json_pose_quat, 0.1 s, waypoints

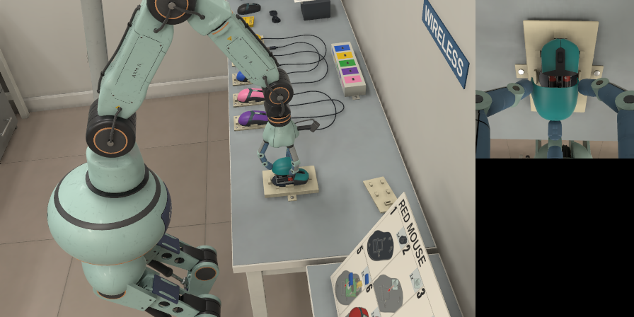R 383 22 73, 1 1 -100, -53 -85 -1, 58, tips 0 -37 146, 33 19 147, -32 19 147. Camera 288 -1112 1083, -2 76 -65, 99 -7 -11
{"arm": {"position": [0.383, 0.022, 0.073], "rotation": [0.005, -0.962, 0.274, -0.003], "gripper": 0.058, "thumb": [0.000, -0.037, 0.146], "index": [0.033, 0.019, 0.147], "middle": [-0.032, 0.019, 0.147]}}

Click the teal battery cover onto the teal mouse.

{"arm": {"position": [0.377, 0.016, 0.069], "rotation": [0.002, -0.960, 0.278, 0.001], "gripper": 0.044, "thumb": [0.000, -0.035, 0.146], "index": [0.029, 0.017, 0.146], "middle": [-0.029, 0.017, 0.147]}}
